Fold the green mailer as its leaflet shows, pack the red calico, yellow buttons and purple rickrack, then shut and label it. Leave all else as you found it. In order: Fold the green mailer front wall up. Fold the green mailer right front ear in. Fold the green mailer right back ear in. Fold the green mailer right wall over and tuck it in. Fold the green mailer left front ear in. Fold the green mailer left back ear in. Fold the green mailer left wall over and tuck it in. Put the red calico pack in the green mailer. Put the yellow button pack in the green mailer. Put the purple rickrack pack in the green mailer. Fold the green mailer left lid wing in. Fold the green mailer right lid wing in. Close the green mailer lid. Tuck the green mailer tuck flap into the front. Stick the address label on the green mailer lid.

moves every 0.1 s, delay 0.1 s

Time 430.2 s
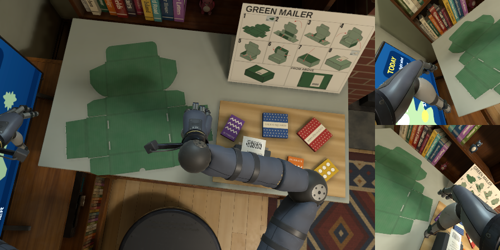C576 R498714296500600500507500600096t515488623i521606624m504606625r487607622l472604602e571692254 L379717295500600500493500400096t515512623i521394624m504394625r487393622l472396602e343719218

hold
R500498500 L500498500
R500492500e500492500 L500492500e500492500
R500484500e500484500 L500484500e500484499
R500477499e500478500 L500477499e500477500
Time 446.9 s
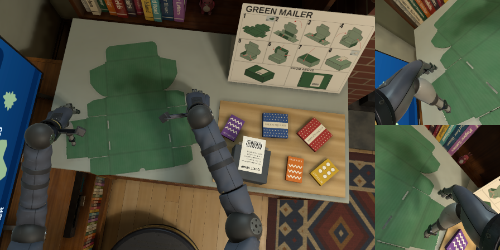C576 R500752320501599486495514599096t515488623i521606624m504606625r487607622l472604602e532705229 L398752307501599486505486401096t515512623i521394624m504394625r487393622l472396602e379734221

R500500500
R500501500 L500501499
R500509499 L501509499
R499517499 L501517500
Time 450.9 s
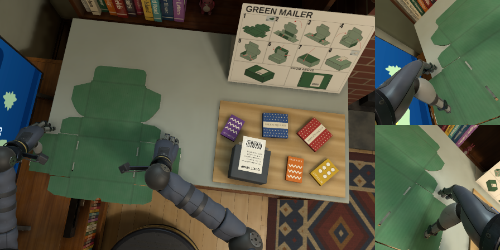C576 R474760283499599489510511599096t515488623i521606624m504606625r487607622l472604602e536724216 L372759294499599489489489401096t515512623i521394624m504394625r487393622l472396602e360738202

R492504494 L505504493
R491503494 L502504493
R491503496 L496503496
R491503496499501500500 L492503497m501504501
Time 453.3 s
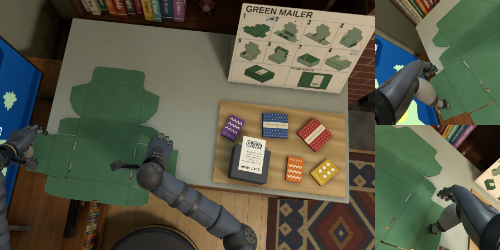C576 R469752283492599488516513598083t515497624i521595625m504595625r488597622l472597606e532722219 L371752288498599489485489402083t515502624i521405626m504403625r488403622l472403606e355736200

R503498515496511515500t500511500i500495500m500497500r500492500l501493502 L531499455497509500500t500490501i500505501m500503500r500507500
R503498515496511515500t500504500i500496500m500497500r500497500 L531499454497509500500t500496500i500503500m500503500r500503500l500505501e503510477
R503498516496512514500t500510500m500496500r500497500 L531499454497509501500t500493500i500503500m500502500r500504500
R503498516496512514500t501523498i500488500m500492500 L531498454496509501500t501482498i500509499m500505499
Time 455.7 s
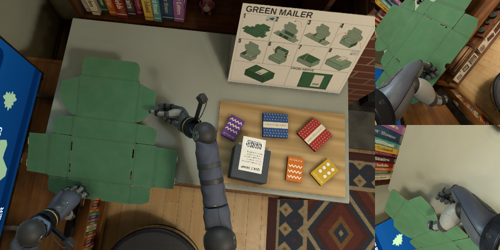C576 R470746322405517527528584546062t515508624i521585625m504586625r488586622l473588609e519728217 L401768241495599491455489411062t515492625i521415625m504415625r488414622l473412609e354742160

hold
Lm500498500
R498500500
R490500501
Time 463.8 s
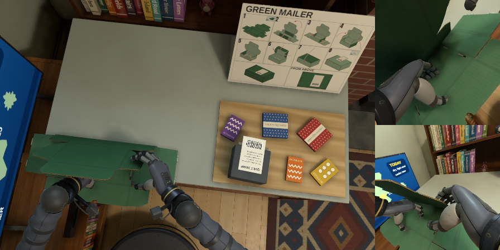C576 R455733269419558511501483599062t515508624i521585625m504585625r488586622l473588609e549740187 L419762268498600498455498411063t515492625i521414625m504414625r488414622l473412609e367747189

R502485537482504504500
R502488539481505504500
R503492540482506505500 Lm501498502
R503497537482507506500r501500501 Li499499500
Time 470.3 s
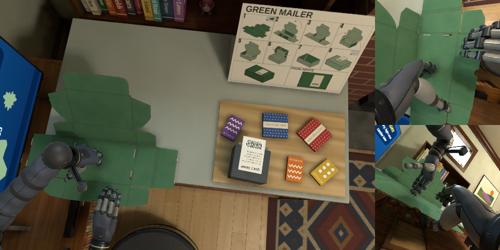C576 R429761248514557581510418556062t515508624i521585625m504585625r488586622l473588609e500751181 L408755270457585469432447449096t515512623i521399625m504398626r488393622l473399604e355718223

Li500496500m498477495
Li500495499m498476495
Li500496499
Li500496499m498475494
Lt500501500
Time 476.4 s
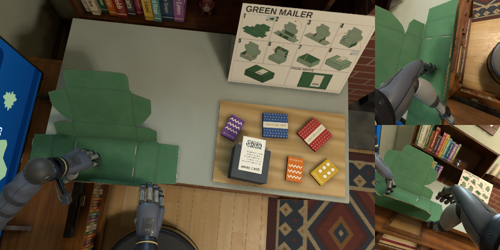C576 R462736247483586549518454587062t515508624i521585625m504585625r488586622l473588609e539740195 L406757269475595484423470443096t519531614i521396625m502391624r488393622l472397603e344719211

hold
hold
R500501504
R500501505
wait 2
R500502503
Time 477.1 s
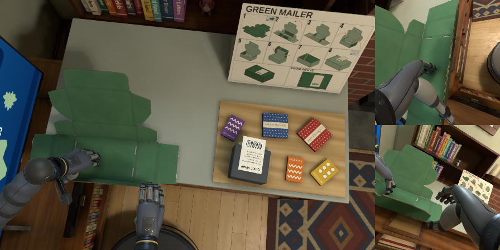C576 R462736248483586548518454587062t515508624i521585625m504585625r488586622l473588609e539740195 L406757269475595484423470443096t519531614i521396625m502391624r488393622l472397603e344719211

hold
Rt504502501i500504500m500501501
Rt529517500i501517498m499512502r500504500l499500500
Rt551542488i503538488m499529501r499516499l497507498
Rt551564469i505547478m500550490r497536493l493517492
Rt523574455i504539475m501549481r495549480l490529482
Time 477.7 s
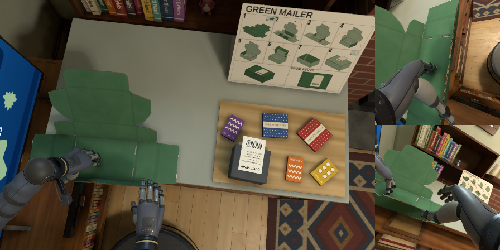C576 R462736248483586549518454587063t542522625i522603623m504598627r487591622l472589609e539740195 L406757269475595484423470443096t519531614i521396625m502391624r488393622l472397603e344719211

Rt493560460i503522483m501537478r496540478l490527479
Rt483535476i501509491m500518485l494518484
Rt488512493i499499501m500506494r499507494
Rt496495505i493477519m499481513r500493506l499500499
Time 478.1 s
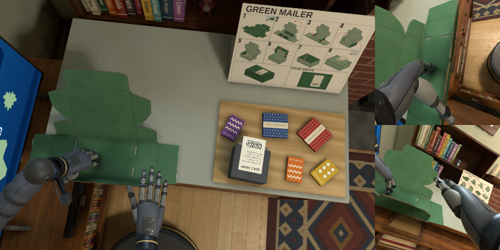C576 R462736248483586549518454587030t561601575i527642598m504651605r483642600l461621587e539740195 L406757269475595484423470443096t519531614i521396625m502391624r488393622l472397603e344719211

Rt494479512i490444530m499428518r502453521l502478515
Rt483465512i493418523m501399486r506410502l510438513
Rt470456502i497427508m503417457r507410465l516421484
Rt469461494i500457498m503461456r505444447l514440463
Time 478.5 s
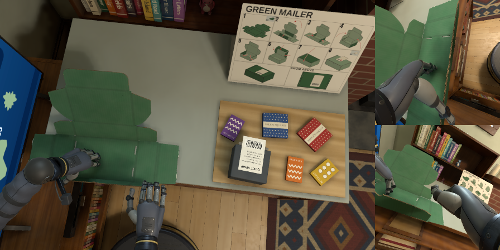C576 R462736248483586548518454587000t552584587i517593627m503583623r485596620l464598601e539740195 L406757269475595484423470443096t519531614i521396625m502391624r488393622l472397603e344719211

Rt479474493i500487497m501492479l509476462
Rt491489496i500497499m500498493l504497481
Rt496497497i501496499m500500495r500500496l501500493
Rl500500497
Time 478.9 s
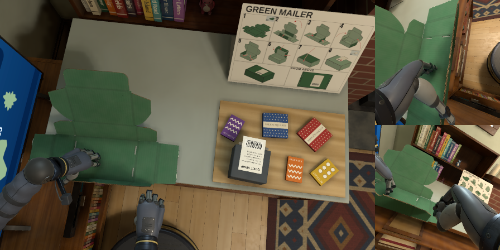C576 R462736248483586549518454587000t523545582i517549625m506543578r490540567l477539562e539740195 L406757269475595484423470443096t519531614i521396625m502391624r488393622l472397603e344719211

Rt499499499 L500513500496503502500
Rt499500499l500500499 L499513500496504502500
Rt499500499i500499500 L499513500495504503500
L499513500495504503500
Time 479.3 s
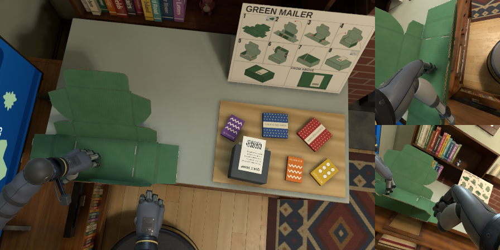C576 R462736248483586548518454587000t522544581i517548625m506544575r490540566l477539560e539740195 L406758269474595485422470445096t520531614i521396625m501391624r488393622l472397603e344719210

L499513499496504502500
hold
L499513499495503502500
hold
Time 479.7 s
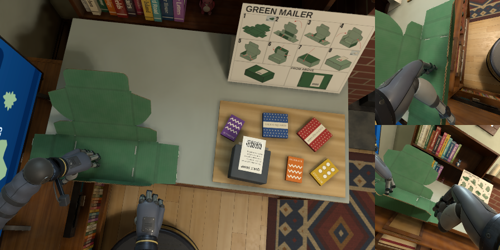C576 R462736248483586548518454587000t521544580i517548624m506544575r490540566l477539560e539740195 L406758269474595486421470447096t520531614i521396625m501390624r488393622l472397603e344719210

hold
Lt496498501
Lt496495503
hold
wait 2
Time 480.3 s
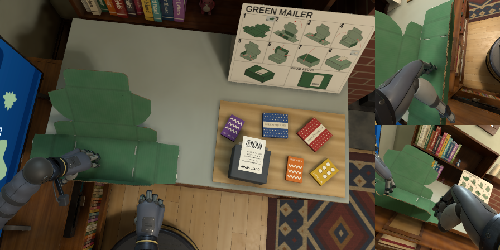C576 R462736248483586548518454587000t521544580i517548624m506544575r490540566l477539560e539740195 L405757269474595486420470447096t520527617i521396625m500390624r487393622l472397603e344719210

hold
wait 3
R499517507499500501500
R497532511499501501500
R498541512499501501500e507503488
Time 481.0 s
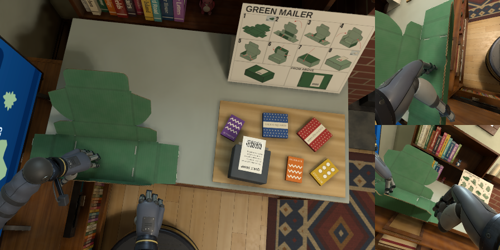C576 R462738248483586548518454587000t521544580i517548624m506544575r490540566l477539560e540740194 L405757269473595486420470448096t520527617i521396625m500389624r488393622l472397603e344719210

R500538514499501503500e509501491
R504524517496501506500
R506508521493502509500
R504499527491503510500
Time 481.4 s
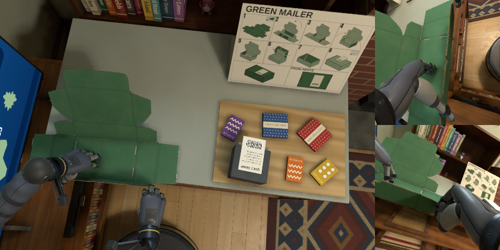C576 R461753253480586546521458588000t521544580i517548624m506544575r490540566l477539560e543741190 L405757269474595486420470448096t520527617i521396625m500388624r488393622l472397603e344719210

R499498530491503510500
R494498530490502510500e492495516
R491498527490501510500e490494517
R487498523490500510500
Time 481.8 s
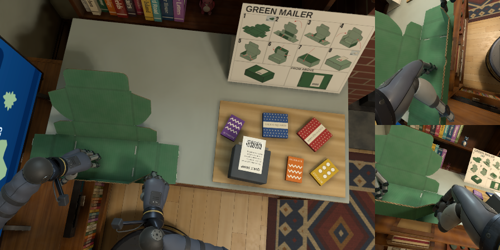C576 R461752264469588536530473592000t521544580i518546624m506544575r490540566l477539560e541740195 L405757269474595486420470448096t519527617i521396625m501388623r488393622l472397603e344719210

R485499519490499509500
R484500515490498509500
R483501512490498509500
R482502509489499509500i499502501
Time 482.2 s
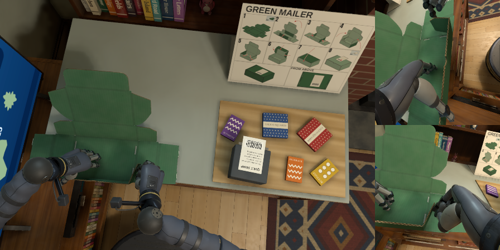C576 R454751271456587522531491595000t521544580i518547624m506544575r490540566l477539560e536738200 L405757269474595486420470448096t519526617i521396625m501388623r488393622l472397603e344719210

R481502507489499508500
R481502504489498507500
R481502500489497507500e489497508
R481503496489495506500
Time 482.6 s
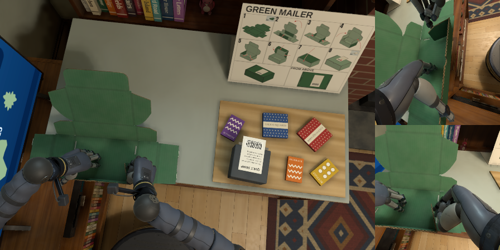C576 R446751272445583508529510595000t521544580i517548624m506544575r490540566l477539560e529738204 L405757269474595486420470448096t519527617i521396625m501388623r488393622l472397603e344719210

R481504493489494505500
R483505489489494505500
R486505488490496504500
R491504492494498502500
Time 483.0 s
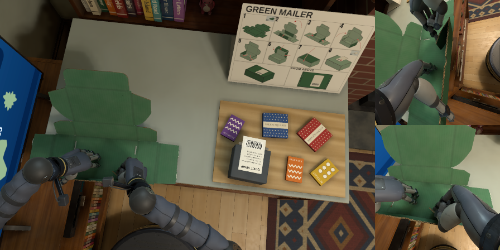C576 R438751267439578491520527594000t521544580i517548625m506544575r490540566l477539560e525737206 L405757269474595486420470448096t519527617i521396625m501388623r488393622l472397603e344719210

hold
R500502501
hold
hold
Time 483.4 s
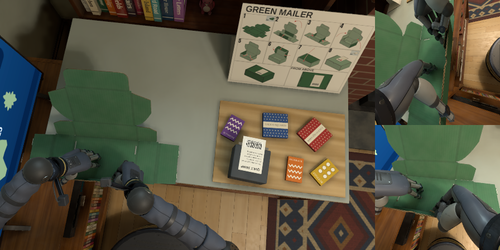C576 R436752264437577486518532593000t521544580i517548625m506544575r490540566l477539560e523738206 L405757269474595486420470448096t519527617i521396625m501388623r488393622l472397603e344719210

R506501511504501499500
R513499518508503497500
R517498518510505495500
R518499513510506495500i499502500
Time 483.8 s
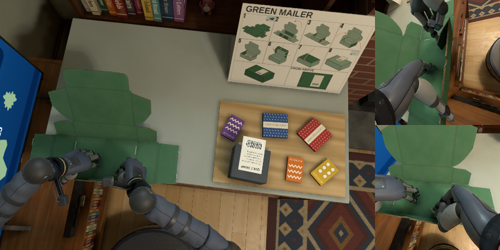C576 R439751269439579493522524595000t521544580i517548625m506544575r490540566l477539560e525737206 L405757269474595486420470448096t519527617i521396625m501388623r488393622l472397603e344719210

R519500509510505495500
R520501506511504494500i500501500
R519501503511503493500e515500494
R519501501510502492500
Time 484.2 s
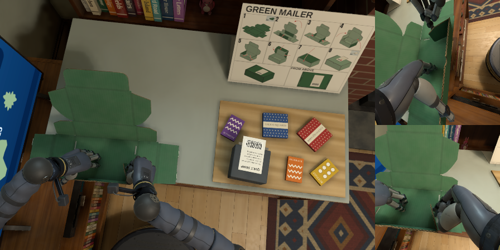C576 R448751272447584511529506595000t521544580i517546624m506544575r490540566l477539560e530738203 L405757269474595486420470448096t519527617i521396625m501388623r488393622l472397603e344719210

R520501502507501495500i500502501
R521503504i500502501
R526503512496500505500
R530504519490499511500
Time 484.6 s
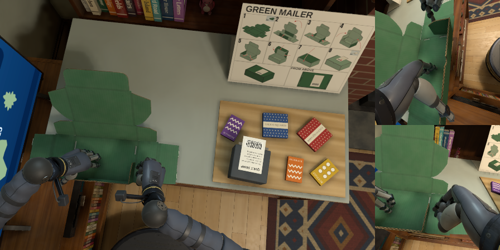C576 R457751272451585518531497595000t521544580i518547624m506544575r490540566l477539560e537738200 L405757269474595486420470448096t519527617i521396625m501388623r488393622l472397603e344719210

R530505524486499514500
R528506528485498514500e518485506
R525506532485498513500e512484512
R524507536485499512500
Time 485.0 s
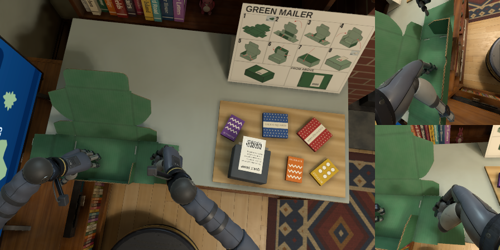C576 R468752281435576501527522594000t521544580i518548625m506544575r490540566l477539560e546733200 L405757269474595486420470448096t519527617i521396625m501388623r488393622l472397603e344719210

R521510539484499512500
R517511543484498511500
R507512545487498508500
R497513546490499505500
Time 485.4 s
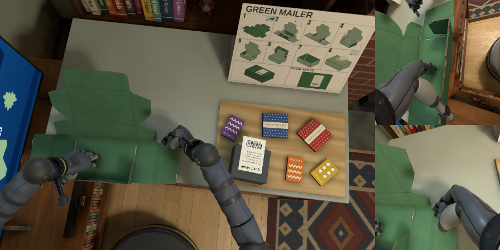C576 R475754295425564485520544588000t521544580i518548625m506544575r490540566l477539560e544727209 L405757269474595486420470448096t519527617i521396625m501388623r488393622l472397603e344719210

R484512533493499502500
R473507515
R475500498503500496500
R487492486508499493500
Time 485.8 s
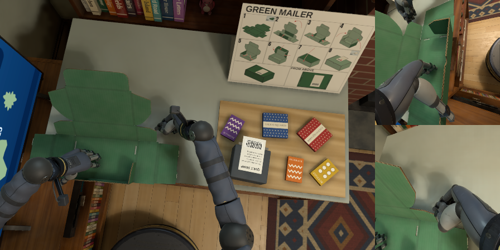C576 R470757307422558477515553583000t521544580i518548625m506544575r490540566l477539560e530720221 L405757269474596486420470448096t519527617i521396625m501388623r488393622l472397603e344719210

R495489481510498492500
R493488480510498492500
R487490481510499491500
R483491484510499491500i500498499
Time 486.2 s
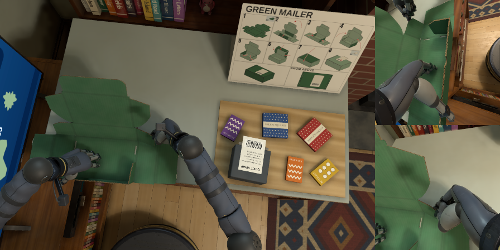C576 R465752299430570486519537591000t521544580i517549625m506544575r490540566l477539560e535724216 L405757269474595486420470448096t519527617i521396625m501388623r488393622l472397603e344719210

R480493487510499492500e501502498
R478495490509500492500
R478496493510500492500i499500500
R477497497510500491500i499501501
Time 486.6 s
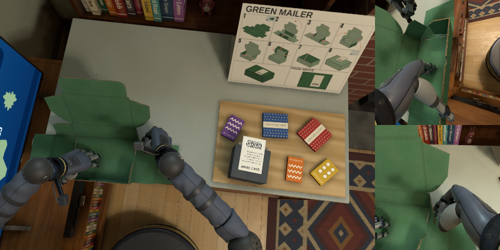C576 R457749293440580497523521595000t521544580i517549625m506544575r490540566l477539560e536725215 L405757269474595486420470448096t519527617i521396625m501388623r488393622l472397603e344719210

R477500501510501491500
R476502504510501491500i500497499
R477504506509501491500i500496499
R480506508509502491500
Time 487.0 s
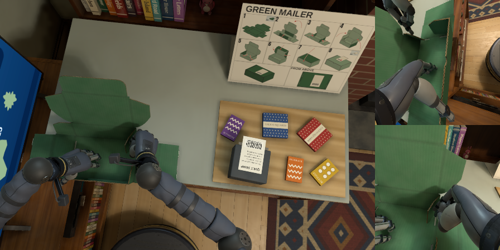C576 R448748293452587511525502597000t521544580i517547624m506544575r490540566l477539560e529726217 L405757269474595486420470448096t519527617i521396625m501388623r488393622l472397603e344719210

R482509511509502491500
R484511512509502490500
R486511514509503491500
R488511514508503491500e481496505
